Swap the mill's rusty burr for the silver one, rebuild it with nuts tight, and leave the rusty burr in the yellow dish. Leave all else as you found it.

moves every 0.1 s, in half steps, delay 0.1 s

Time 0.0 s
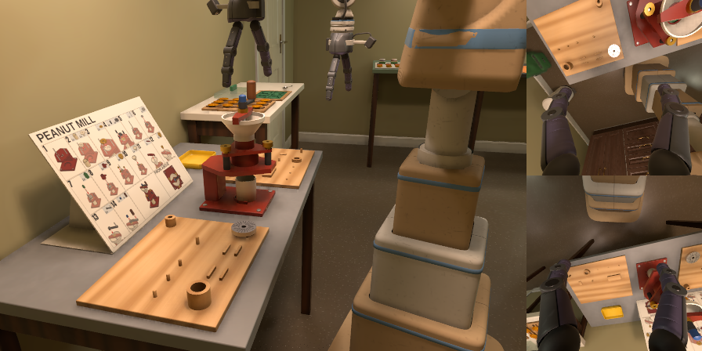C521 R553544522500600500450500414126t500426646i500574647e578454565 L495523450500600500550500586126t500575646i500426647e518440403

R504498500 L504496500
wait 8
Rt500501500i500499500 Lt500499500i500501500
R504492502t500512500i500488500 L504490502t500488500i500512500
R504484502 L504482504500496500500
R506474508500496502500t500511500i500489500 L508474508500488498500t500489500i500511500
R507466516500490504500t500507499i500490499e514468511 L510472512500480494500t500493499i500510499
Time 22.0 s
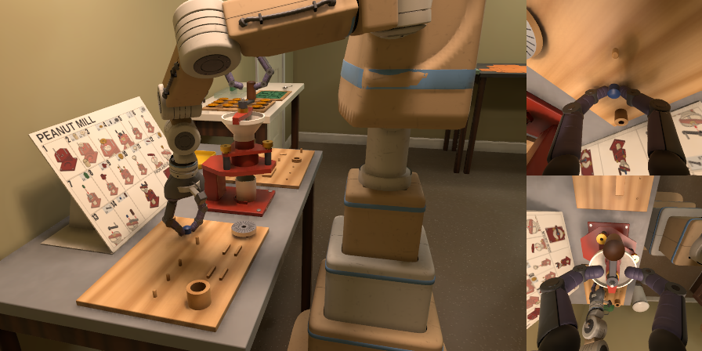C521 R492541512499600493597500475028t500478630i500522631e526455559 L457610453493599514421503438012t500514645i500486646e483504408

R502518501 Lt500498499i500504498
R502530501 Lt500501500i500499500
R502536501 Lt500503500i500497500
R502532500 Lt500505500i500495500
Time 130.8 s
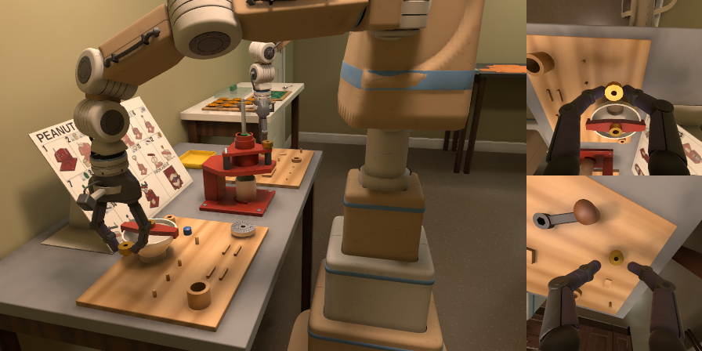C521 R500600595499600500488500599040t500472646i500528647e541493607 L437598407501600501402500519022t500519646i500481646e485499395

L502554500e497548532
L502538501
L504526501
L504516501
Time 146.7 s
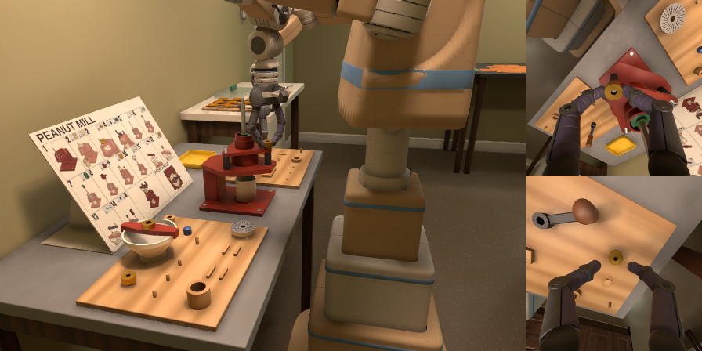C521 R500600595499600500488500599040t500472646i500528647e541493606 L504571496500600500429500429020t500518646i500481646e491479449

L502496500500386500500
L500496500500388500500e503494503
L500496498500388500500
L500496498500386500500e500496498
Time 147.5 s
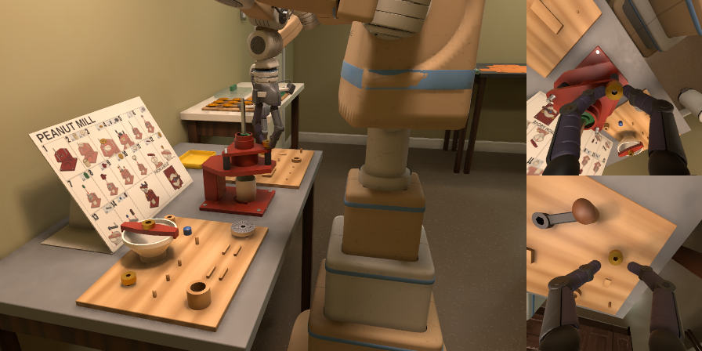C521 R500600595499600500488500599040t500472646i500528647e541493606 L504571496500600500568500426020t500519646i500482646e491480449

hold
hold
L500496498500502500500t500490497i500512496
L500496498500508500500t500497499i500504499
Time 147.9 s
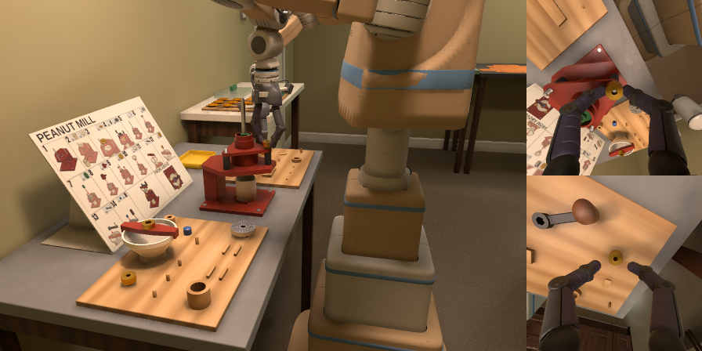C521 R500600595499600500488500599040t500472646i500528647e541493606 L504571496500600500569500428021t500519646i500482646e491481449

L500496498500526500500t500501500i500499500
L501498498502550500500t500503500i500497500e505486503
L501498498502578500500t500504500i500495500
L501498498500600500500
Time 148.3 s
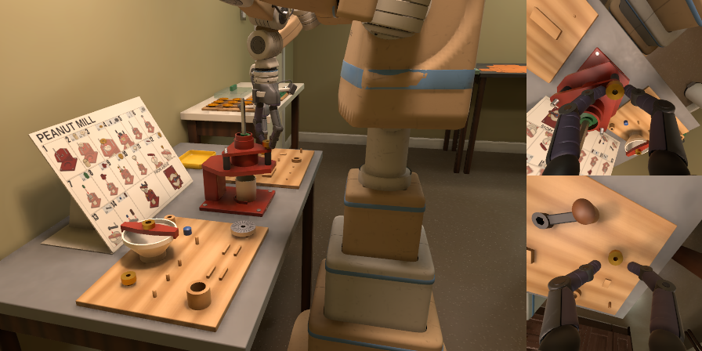C521 R500600595499600500488500599040t500472646i500528647e541493606 L504571496500600500540500408027t500523647i500479646e492478449

L501498498500612502500
L503498497500610500500e510476506
L503496497500614500500i500499500
L501496498500612500500
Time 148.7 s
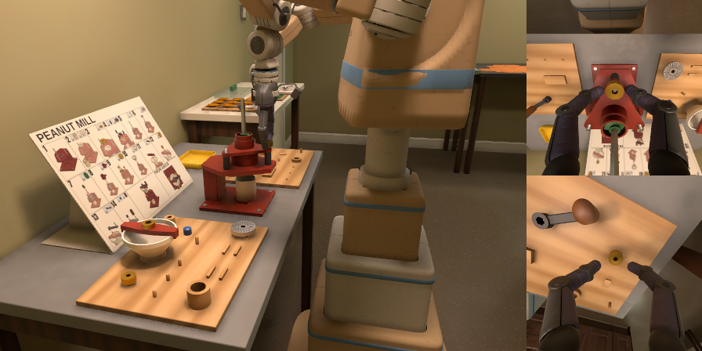C521 R500600595499600500488500599040t500472646i500528647e541493606 L504571496500600500459500409032t500525646i500476647e494473451

L501498496500612500500
L501498496500610500500e515476509
L501496498500610500500
L501496498502612500500
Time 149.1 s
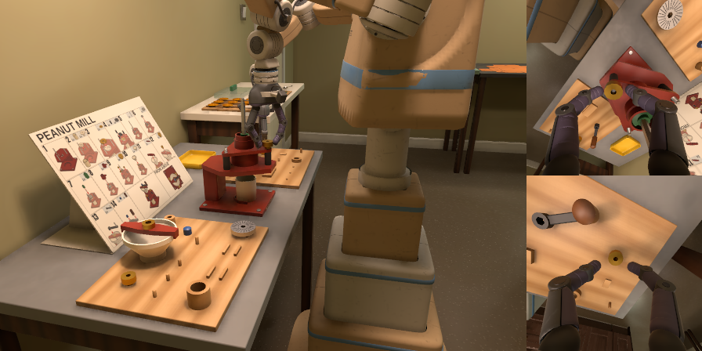C521 R500600595499600500488500599040t500472646i500528647e541493606 L504571496500600500405500469032t500525646i500476647e497468452

L503498497502612500500e505494503
L501498498500612500500
L500498500500614500500t500502500e498504500
L498498500500614500500e496510501
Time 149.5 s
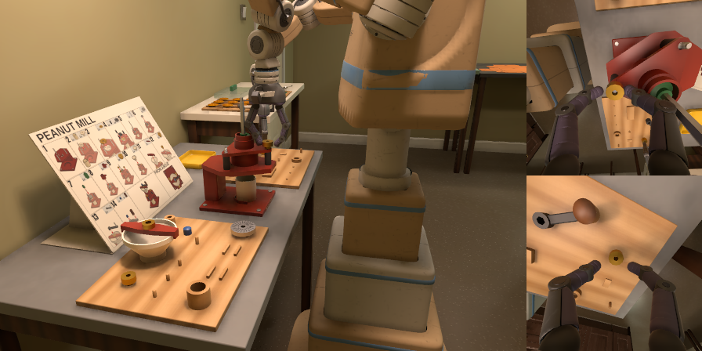C521 R500600595499600500488500599040t500472646i500528647e541493606 L504571496500600500413500550031t500524646i500476647e498466453

L501498498500610500500
L503498497502604501500e502498501
L503498497502564500500
L501498498500524500500
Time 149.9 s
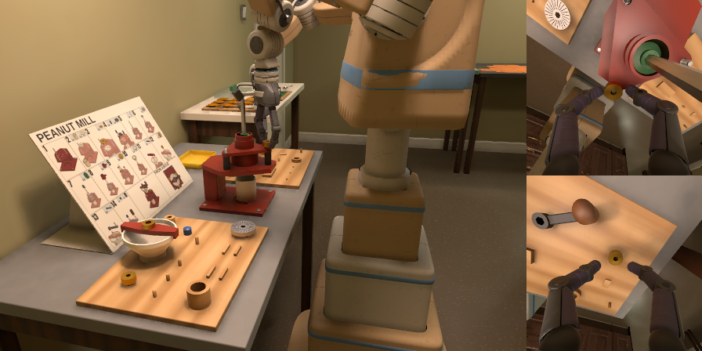C521 R500600595499600500488500599040t500472646i500528647e541493607 L504571496500600500465500594033t500525646i500476647e498466452

hold
hold
Lt500495500i500505500
L501498496500498500500
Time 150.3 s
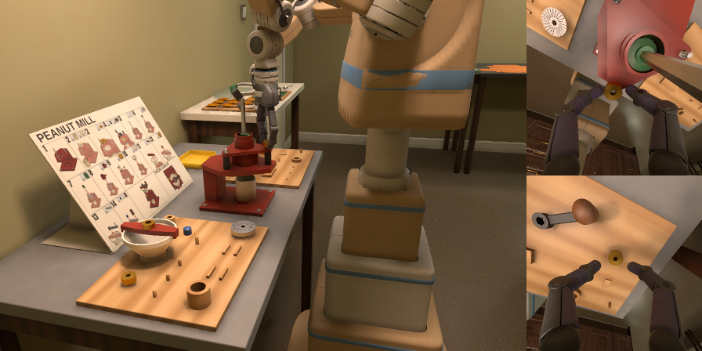C521 R500600595499600500488500599040t500472646i500528647e541493607 L504571496500600500466500594031t500525646i500476647e498466453

Lt500495500i500505500
L501498498500492500500t500495500i500499500
L501498498500474500500t500497499i500505499
L501498498500452500500t500493497i500512496
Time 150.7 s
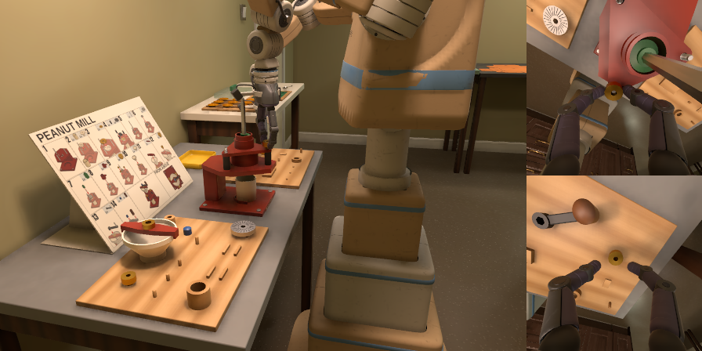C521 R500600595499600500488500599040t500472646i500528647e541493606 L504571496500600500458500591025t500520646i500478647e498467453

L503498497500422500500t500489496i500520493
L504496499502398500500t500488495i500520492
L502496500500390500500i500520492
L502496500500388500500t500488495i500520492
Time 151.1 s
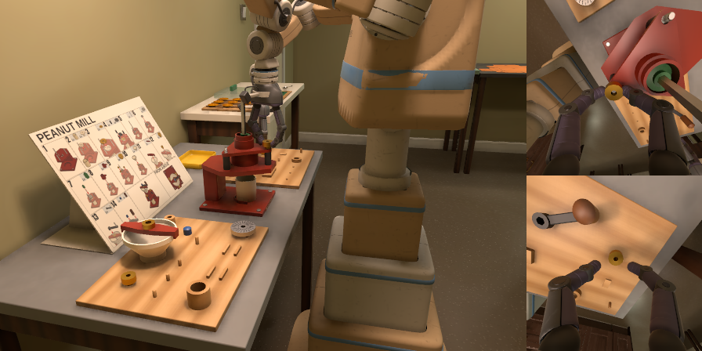C521 R500600595499600500488500599040t500472646i500528647e541493607 L504571496500600500411500545021t500518645i500481646e495471451

L502496500500386500500
L502496500500388500500e491522496
L502496500500386500500
L500496500500386502500
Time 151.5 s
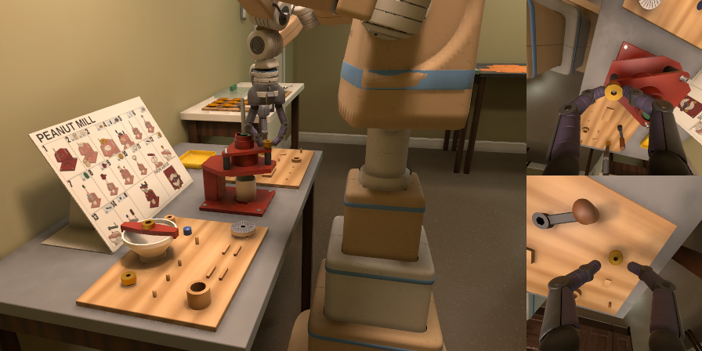C521 R500600595499600500488500599040t500472646i500528647e541493606 L504571496500600500407500463021t500518645i500481646e492477449

L500496500500388500500
L500496500500386500500e500504502
L500496500500388500500
L500496500500386502500e502492501
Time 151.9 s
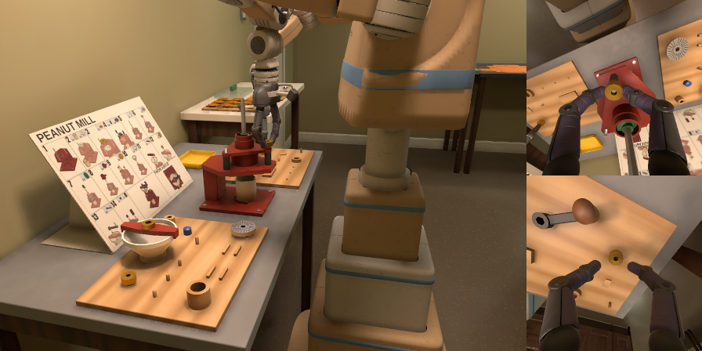C521 R500600595499600500488500599040t500472646i500528647e541493606 L504571496500600500464500407021t500519645i500482646e492479449

L500496498500386500500
L500496498500388500500e500494498
L500496498500388500500e500498500
L500496498500396502500
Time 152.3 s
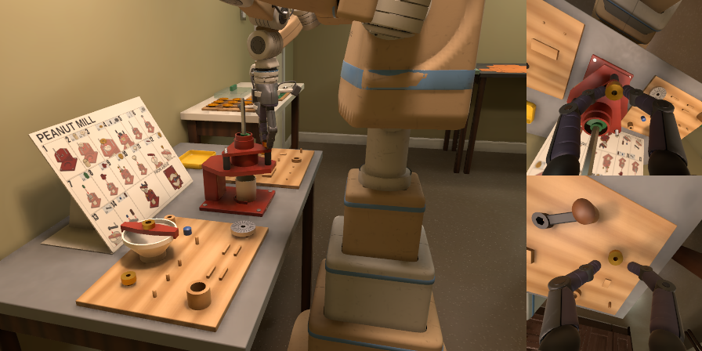C521 R500600595499600500488500599040t500472646i500528647e541493606 L504571496500600500553500415021t500519645i500482646e492479449

L500496498500432502500
L500496498500474500500
L499496496500496500500
hold
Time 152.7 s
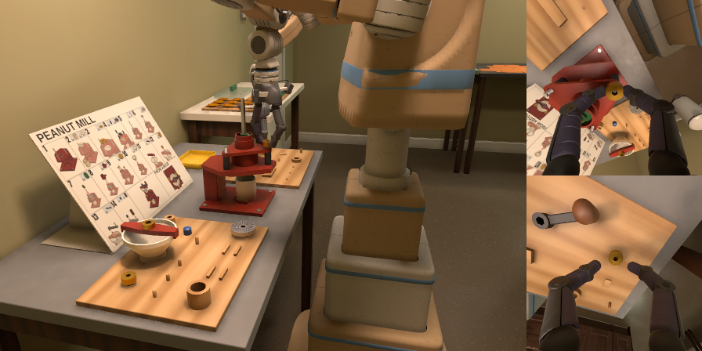C521 R500600595499600500488500599040t500472646i500528647e541493606 L504571496500600500570500428020t500519645i500482646e491481449

Lt500490497i500514495
L499496496500504500500t500497499i500505499
L499496496500508500500t500501500i500499500
L501496496500526502500t500503500i500497500
L501498498500550502500t500504500i500496500e505486505
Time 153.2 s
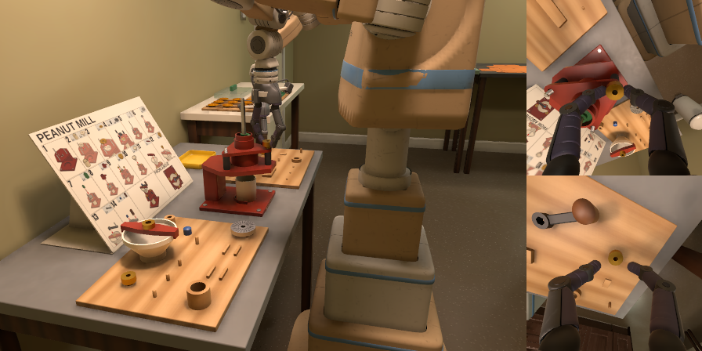C521 R500600595499600500488500599040t500472646i500528647e541493606 L504571496500600500563500423025t500522646i500481647e491480449

L501498498500580500500
L503498497500600500500
L501496498500610500500i500498500e510476506
L501496498500614500500i500498500
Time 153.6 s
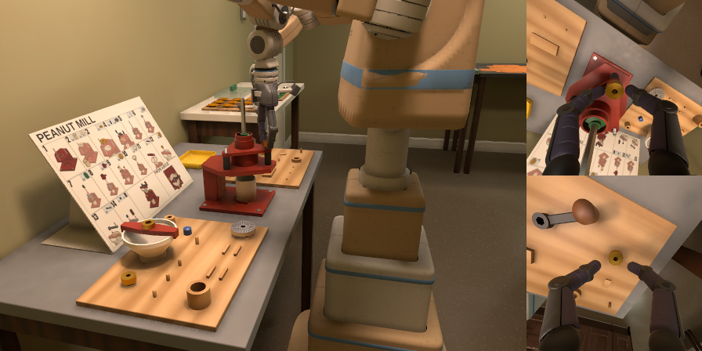C521 R500600595499600500488500599040t500472646i500528647e541493606 L504571496500600500511500401030t500525646i500478647e493476450

L501498498500612500500i500498500
L503498497500610500500e512476507
L503498497500612500500
L501496498500614500500
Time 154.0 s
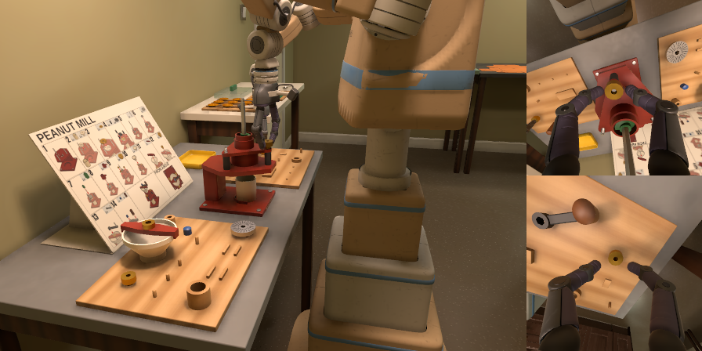C521 R500600595499600500488500599040t500472646i500528647e541493607 L504571496500600500433500426032t500525646i500476647e495470451

L501498498502612500500
L501498498502612500500e515478509
L501498498500614500500e510488508
L501496498500612502500
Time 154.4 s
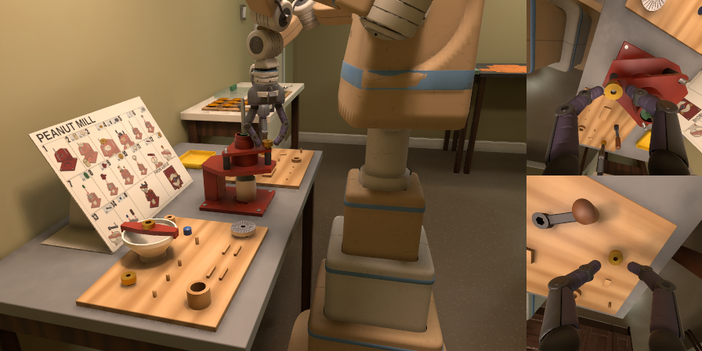C521 R500600595499600500488500599040t500472646i500528647e541493606 L504571496500600500400500499032t500524646i500476647e498466452

L500498500502612500500e498504500
L498498500500614500500t500503501e494510499
L500498498500612500500
L503498497500606500500e503500503
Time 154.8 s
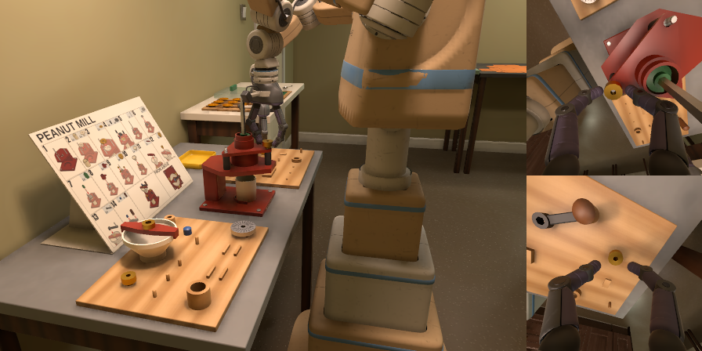C521 R500600595499600500488500599040t500472646i500528647e541493606 L504571496500600500433500574032t500525646i500476647e498466453

L505498497500564502500
L503498495500524502500
hold
hold
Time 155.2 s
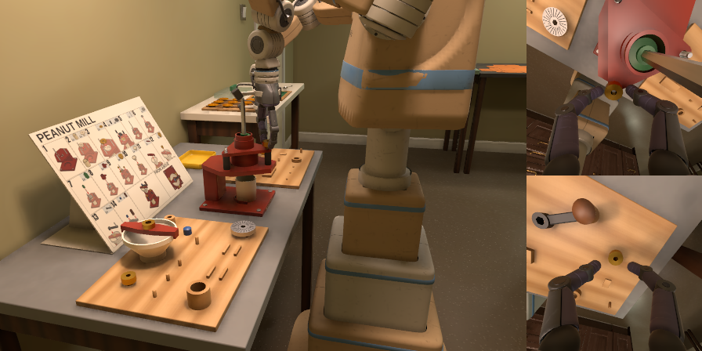C521 R500600595499600500488500599040t500472646i500528647e541493606 L504571496500600500466500594033t500525646i500476647e498466453

Lt500494500i500505500
L501496498502498500500
Lt500494500i500505500
L501498498500494500500t500494500i500505500
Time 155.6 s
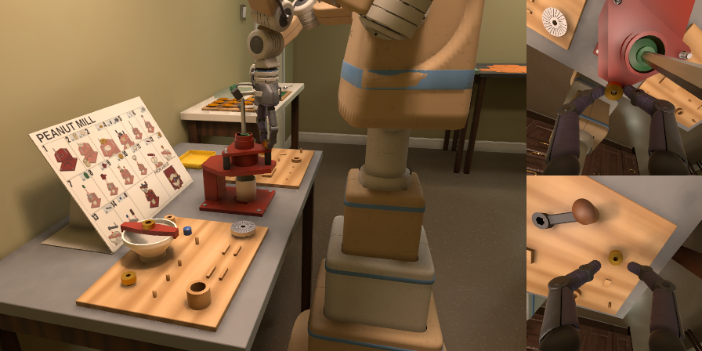C521 R500600595499600500488500599040t500472646i500528647e541493606 L504571496500600500466499594025t500521647i500479647e498466452

L501498498500474500500t500496498i500506498
L501498498500450500500t500491496i500514495
L501498498500422498500t500486494i500521491
L501498498500400500500t500490496i500515494
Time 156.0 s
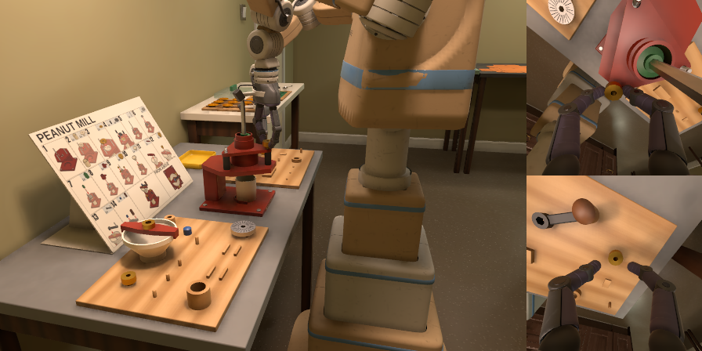C521 R500600595499600500488500599040t500472646i500528647e541493606 L504571496500600500435500576022t500519646i500480647e496469451

L502498500500390500500t500492497i500513495
L502496500500390500500t500491497i500515495
L502496500500390500500t500490496i500517493
L502496500500388500500t500488496i500519493e490520494
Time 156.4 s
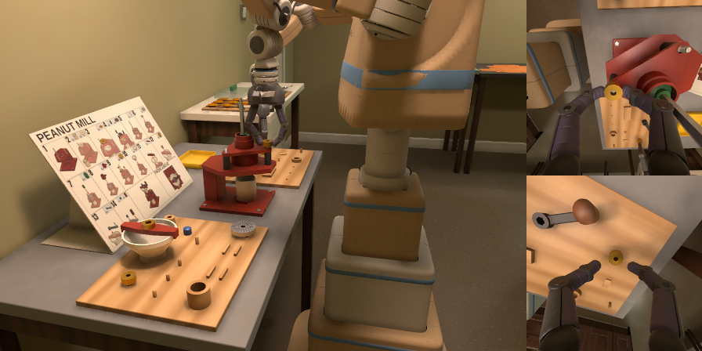C521 R500600595499600500488500599040t500472646i500528647e541493606 L504571496500600500400500505022t500519646i500480646e493474450

L502496500500386500500t500487495i500521491
L502496500500388500500i500521492
L502496500500386500500
L500496500500388500500e500502502
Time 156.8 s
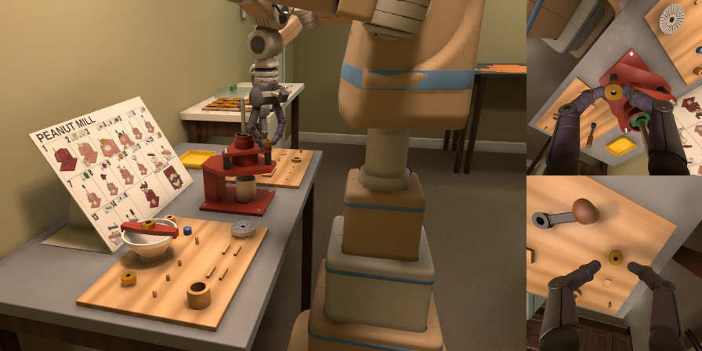C521 R500600595499600500488500599040t500472646i500528647e541493607 L504571496500600500429500429021t500519646i500481646e492479449

L500496500500386500500
L500496500500386502500e503496503
L500496500500386502500e500498500
L500496498500390500500e500496498
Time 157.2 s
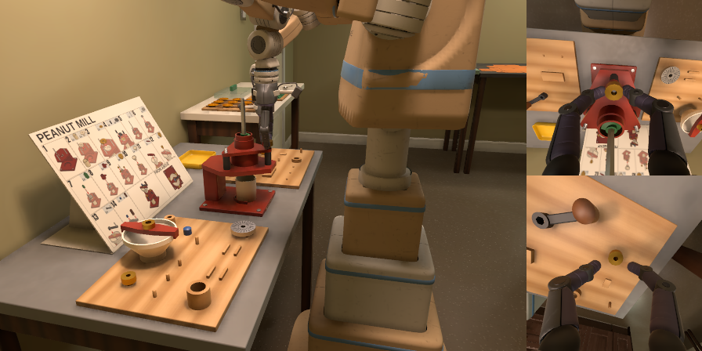C521 R500600595499600500488500599040t500472646i500528647e541493606 L504571496500600499505499400021t500519646i500481646e492479449

L498496499502386500500e500500498
L498496499500396502500
L500496498500434502500
hold
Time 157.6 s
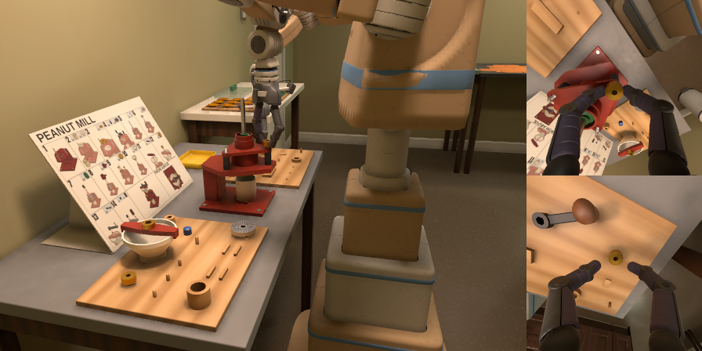C521 R500600595499600500488500599040t500472646i500528647e541493606 L504571496500600500568500426021t500519646i500482646e491480449

hold
L500496498500500500500
hold
hold
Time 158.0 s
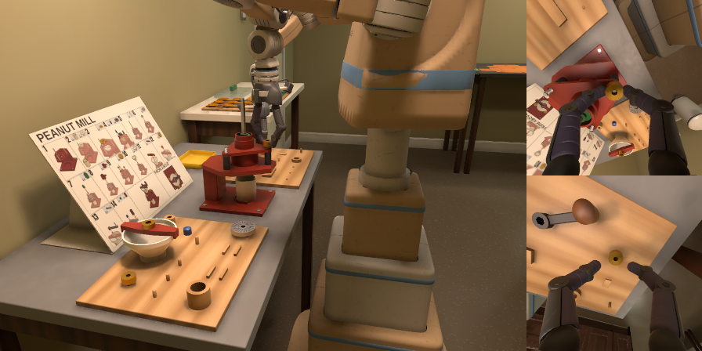C521 R500600595499600500488500599040t500472646i500528647e541493606 L504571496500600500570499428021t500519646i500482646e491480449

L500496498500504502500t500489496i500514495
L500496498500508502500t500496499i500505499
L500496498500528500500t500501500i500499500
L500496498500550500500t500503500i500497500
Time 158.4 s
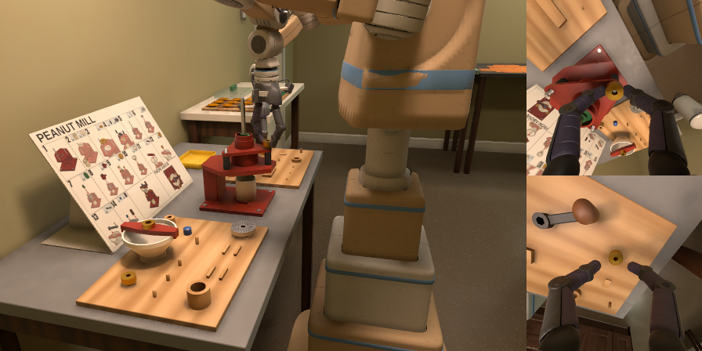C521 R500600595499600500488500599040t500472646i500528647e541493606 L504571496500600500563500422023t500521646i500481646e491480449

L501498498502578500500t500504500i500496500e504482501
L501498498502602501500i500496500
L501498498500612502500
L503498495500614500500e513476509
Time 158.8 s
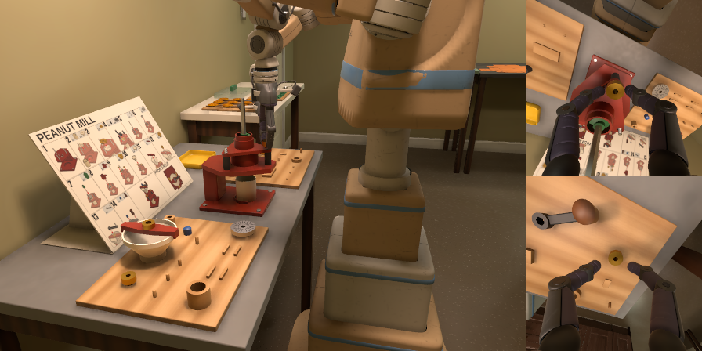C521 R500600595499600500488500599040t500472646i500528647e541493606 L504571496500600500500500400031t500524646i500477646e493476450

L503496497500612500500i500499500
L501496498500612500500i500499500
L501498498500612500500
L501498496500612500500i500499500e512478507
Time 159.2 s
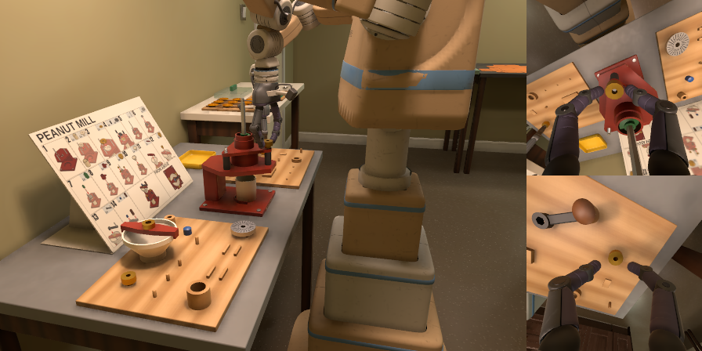C521 R500600595499600500488500599040t500472646i500528647e541493607 L504571496500600500426500433032t500525646i500476646e495471451

L501496498500614500500
L501496498500614500500
L501498498502610500500e507492504
L501498498502612500500e502496501
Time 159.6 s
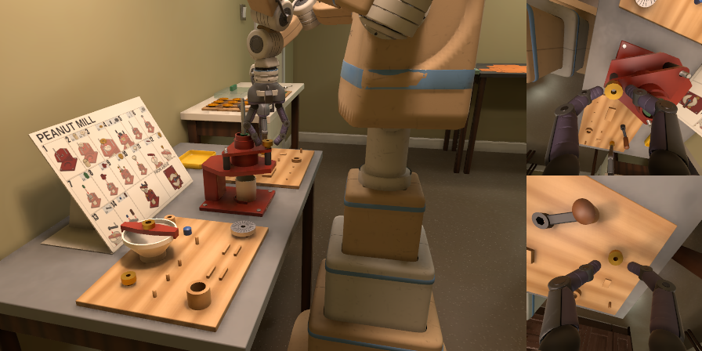C521 R500600595499600500488500599040t500472646i500528647e541493606 L504570496500600500400500509031t500523646i500476646e498466452

L500498498502614501500t500502500e498504500
L500498500500614502500
L501498498500612500500t500502500e500502502
L503498497500602500500e498506499
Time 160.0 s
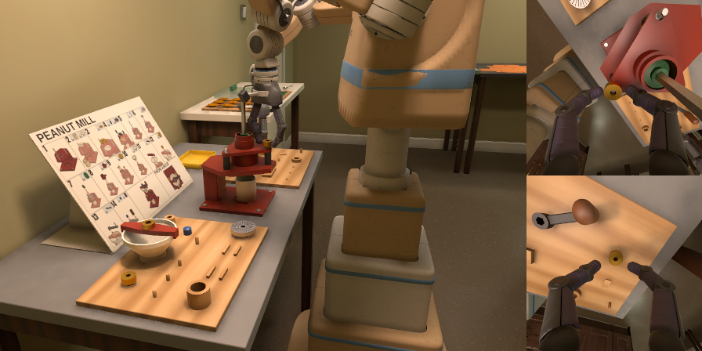C521 R500600595499600500488500599040t500472646i500528647e541493606 L504571496500600500440500580033t500525646i500476646e498466453

L501498498500566500500
L501496498500524500500
Lt500499500
hold
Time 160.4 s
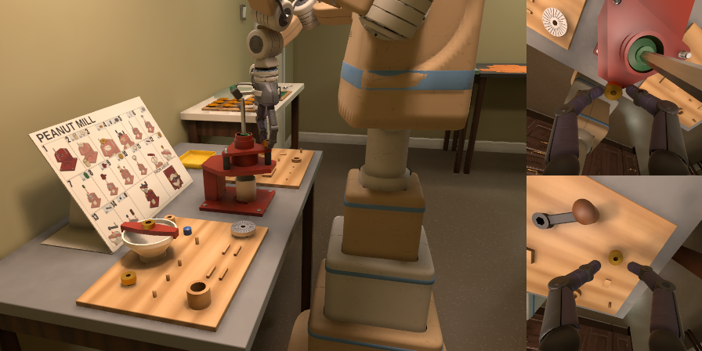C521 R500600595499600500488500599040t500472646i500528647e541493607 L504570496500600500466500594033t500525646i500476646e498466452

Lt500495500i500505500
Lt500495500
Lt500495500
L501498498500498500500t500495500i500500501
L501498498500492500500t500495500i500499500
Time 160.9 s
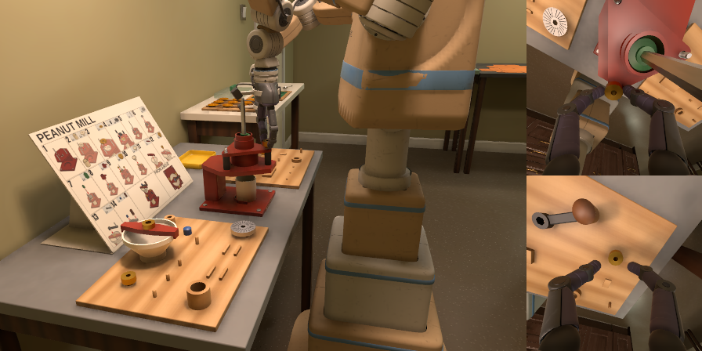C521 R500600595499600500488500599040t500472646i500528647e541493607 L504570496500600500466500594025t500520646i500479647e498466452

L501498498500474500500t500498499i500505498
L503498497500452500500t500493497i500514495
L503498495500424500500t500488494i500521492
L501498498500400500500t500486494i500521492
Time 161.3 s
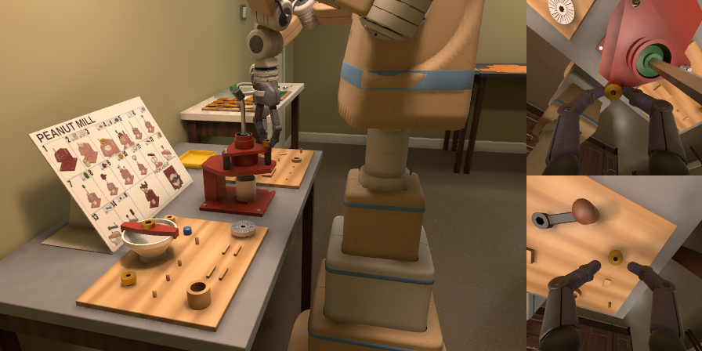C521 R500600595499600500488500599040t500472646i500528647e541493607 L504571496500600500435500576021t500518646i500481646e496468451

L501498498500390500500
L501496498500386502500t500488496i500518494
L501496498500386500500t500487495i500520493
L501498498500388500500e491520496
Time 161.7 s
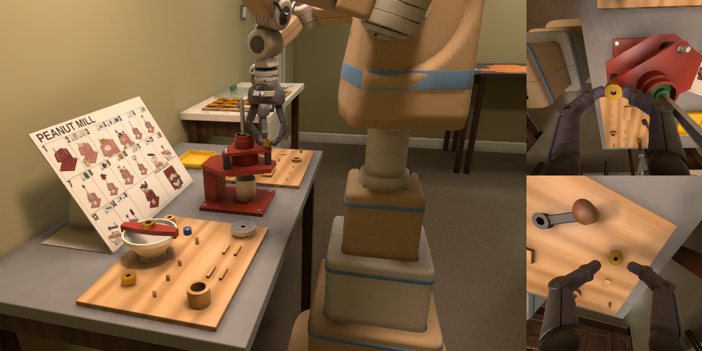C521 R500600595499600500488500599040t500472646i500528647e541493607 L504570496500600500400500504020t500518645i500481646e493474450

L501498498500388500500
L502496500500388500500
L502496500500388500500
L502498500500388500500e501508504
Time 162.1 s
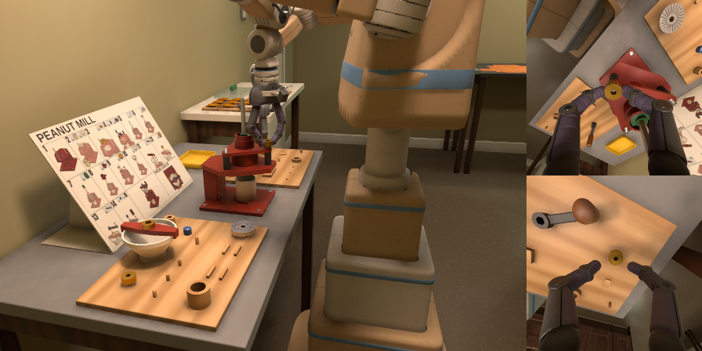C521 R500600595499600500488500599040t500472646i500528647e541493606 L504570496500600500430500429020t500518646i500481646e492479449

L500498500500388500500e503496503
L500496500500386500500e502494501
L500496500500386500500e500504502
L500498498500390500500e500500500
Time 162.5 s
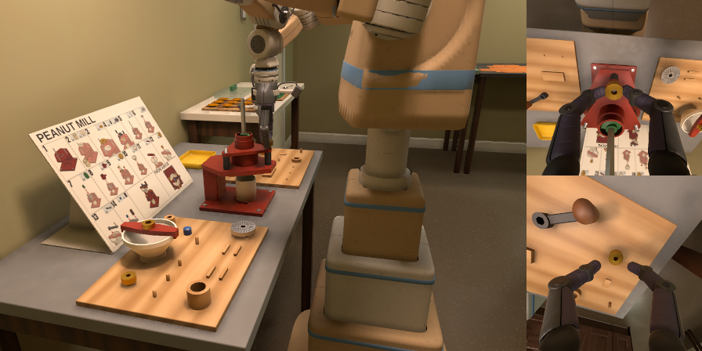C521 R500600595499600500488500599040t500472646i500528647e541493606 L504570496500600500505500400020t500518646i500482646e492479449

L500498498500388500500e500500500
L500496498500396502500
L500498498500432502500
L500498498
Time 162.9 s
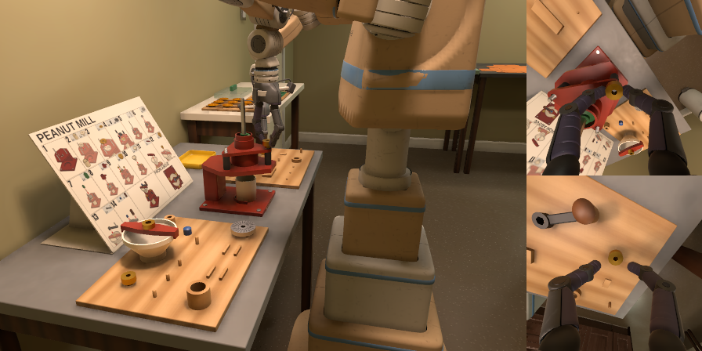C521 R500600595499600500488500599040t500472646i500528647e541493606 L504570496500600500568500427020t500519646i500482646e491480449

L500498498500496500500
hold
Lt500489496i500513495
L500498498500504500500t500496499i500505499
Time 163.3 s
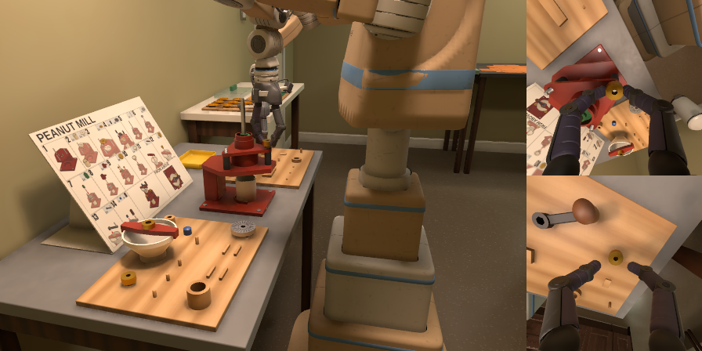C521 R500600595499600500488500599040t500472646i500528647e541493606 L504570496500600500570500428020t500519646i500482646e491480449

L500498498500510500500t500501500i500499500
L501498498500528502500t500503500i500497500
L501498498500550502500t500504500i500495500
L501498498502578500500e507480504
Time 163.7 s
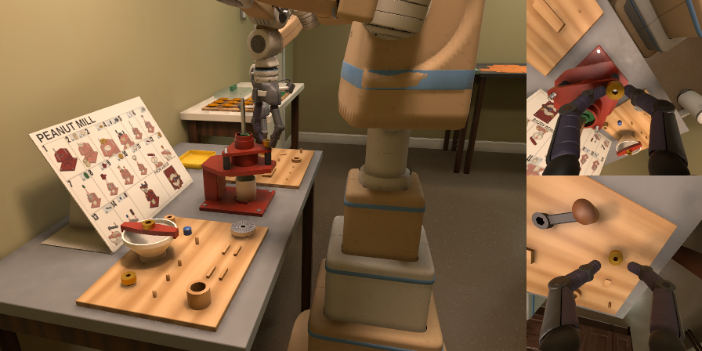C521 R500600595499600500488500599040t500472646i500528647e541493606 L504570496500600500554500416027t500523646i500480646e492479449

L501496498502600500500
L503496495500610500500
L503498495500612500500i500499500
L501498498500612500500i500499500e510478506
